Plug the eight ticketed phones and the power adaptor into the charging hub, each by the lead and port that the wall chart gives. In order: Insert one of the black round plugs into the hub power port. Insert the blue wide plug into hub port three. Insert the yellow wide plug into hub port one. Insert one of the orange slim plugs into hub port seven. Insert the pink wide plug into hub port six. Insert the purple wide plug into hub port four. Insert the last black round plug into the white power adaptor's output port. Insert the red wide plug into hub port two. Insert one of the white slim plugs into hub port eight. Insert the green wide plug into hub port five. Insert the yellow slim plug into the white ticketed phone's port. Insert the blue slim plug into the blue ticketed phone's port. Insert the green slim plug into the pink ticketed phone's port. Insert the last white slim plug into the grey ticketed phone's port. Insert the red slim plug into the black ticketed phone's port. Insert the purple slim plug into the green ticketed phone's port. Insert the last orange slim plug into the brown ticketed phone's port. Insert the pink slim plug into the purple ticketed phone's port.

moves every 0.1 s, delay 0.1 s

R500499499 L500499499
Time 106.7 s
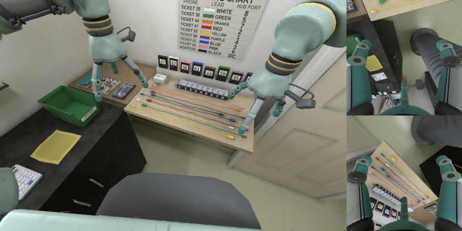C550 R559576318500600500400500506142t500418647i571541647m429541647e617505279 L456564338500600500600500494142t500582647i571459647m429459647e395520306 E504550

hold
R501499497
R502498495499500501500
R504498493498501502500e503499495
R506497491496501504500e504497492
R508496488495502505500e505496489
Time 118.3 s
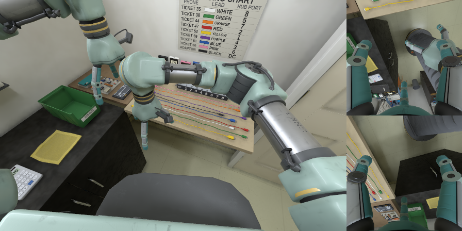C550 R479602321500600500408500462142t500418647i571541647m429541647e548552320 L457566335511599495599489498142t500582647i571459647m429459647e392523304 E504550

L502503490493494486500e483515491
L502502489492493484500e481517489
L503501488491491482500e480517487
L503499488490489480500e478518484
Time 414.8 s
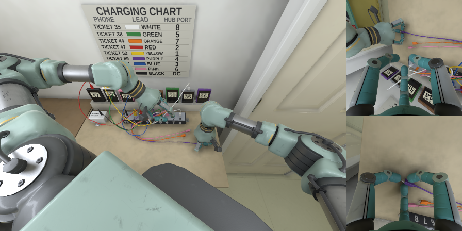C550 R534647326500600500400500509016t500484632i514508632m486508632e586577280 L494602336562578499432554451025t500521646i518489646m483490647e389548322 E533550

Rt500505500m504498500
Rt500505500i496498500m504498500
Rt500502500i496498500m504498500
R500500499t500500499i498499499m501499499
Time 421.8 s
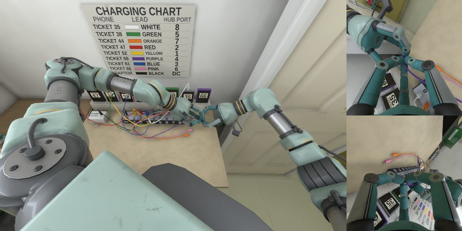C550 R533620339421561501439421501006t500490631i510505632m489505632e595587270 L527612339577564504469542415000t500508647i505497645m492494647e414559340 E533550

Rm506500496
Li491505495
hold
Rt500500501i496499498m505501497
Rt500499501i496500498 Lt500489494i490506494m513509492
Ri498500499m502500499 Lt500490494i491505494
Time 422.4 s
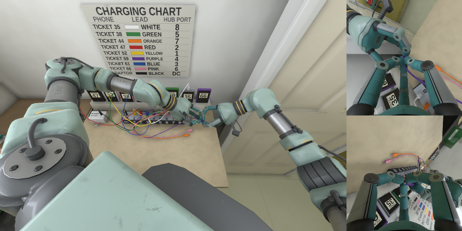C550 R533620339421561501439421501006t500490632i510505632m489505632e595587270 L527612339577564504469542415000t500508647i505497645m492494647e414559340 E533550

Rt500500499i500500499m500499500 Lt500489494i490506494
Rt500499499i501501500m499501500 Lt500490494i491505494
Rt500497499i503502500m497502500 Lt500490495
Rt500496500i504502500m496503500
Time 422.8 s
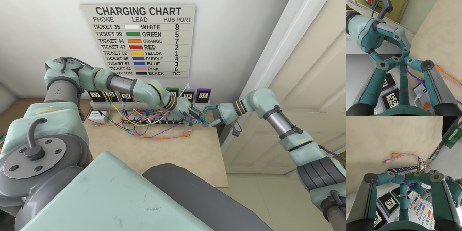C550 R533620339421561501439421501008t500489631i511505632m488505632e595587270 L527612339577564504469542415000t500507647i505497645m492494647e414559340 E533550

Rt500493501i506504500m495504500
Rt500494501
hold
Rt500498501
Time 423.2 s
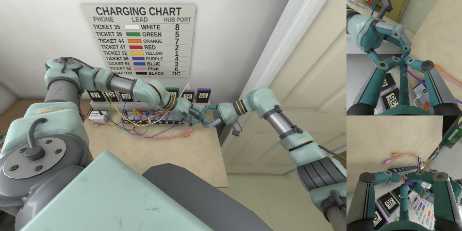C550 R533619339421561501439421501021t500482632i516509632m484509632e596587270 L527612339576564504469542415000t500507647i505497645m492494647e414559340 E533550

Ri501501501 Lt500489494i490506494
R502497498
R504495498
R511493498 L499495499500499501500
R519493498 L497489502499497503500
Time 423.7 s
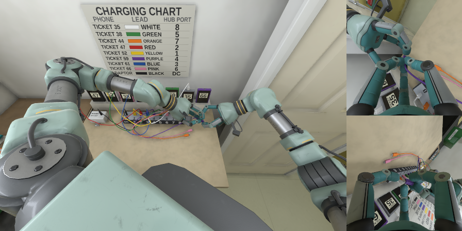C550 R534619339421561501439421501023t500480633i517510633m483510632e596586269 L527612339577564504469542415000t500507647i504497645m492494647e414559340 E533550

R525494498 L493477507496492506500
R525494498 L488464514494486511500
R518495498500500499500 L484452518492482515500
R508497499500499496500 L481447521491480517500i490506493m515510491
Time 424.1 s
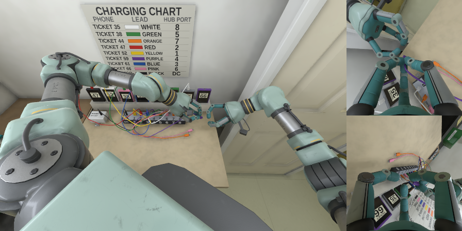C550 R541617339421561501439421501023t500480633i517510633m483510632e599584268 L524604343570571509476535410000t500507647i504497645m492494647e413551341 E533550

R495500499501498490500 L480446522490479517500t500487493i488507492m516510490
R485503499502496483500 L480448524490479517500t500486492i487508490m517511488
R479504498503494478500 L479454529490478518500
R477504498503493475500 L478464535490478519500
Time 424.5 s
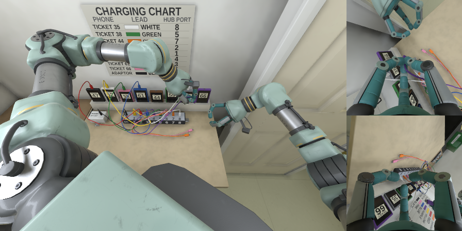C550 R540618339430571500429430498023t500480633i517510633m483510632e597580272 L516587352551585515494521402000t500507647i504498645m492494647e416536342 E533550

R476505498503493474500 L478477541489477520500i487507491
R476505499502494474500 L478488547489477520500
R476506499503494474500 L478495550490476520500
R476505498503494474500 L477499552490476519500
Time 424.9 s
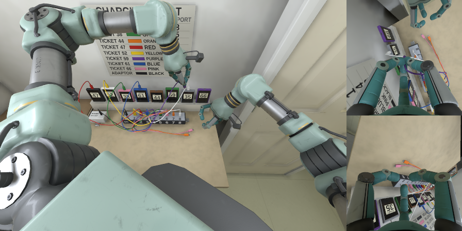C550 R532621339455589497411455490023t500480633i517510633m483510632e590572279 L508580367526596513517509402000t500507647i504498645m492494647e425527343 E533550

R476505498503494474500 L479507547491478518500
R476505498503494474500 L482519540491480517500
R479505498502494477500 L487529528493484514500
R483504498502495481500 L492532516495488510500t500488494i490506493m514510491
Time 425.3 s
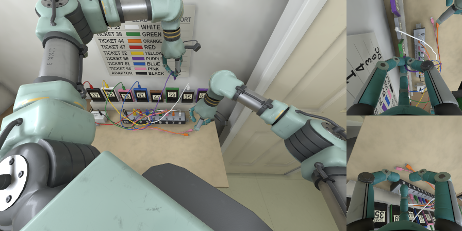C550 R525624339485599498403485481023t500480633i517510633m483510632e577565287 L500584383503600505541503409000t500507647i504498645m492494647e437525346 E533550

R489502498502497487500 L496525506498493506500t500490494i491505494m513509492
L499513500t500490495i492505495m512509493
hold
hold
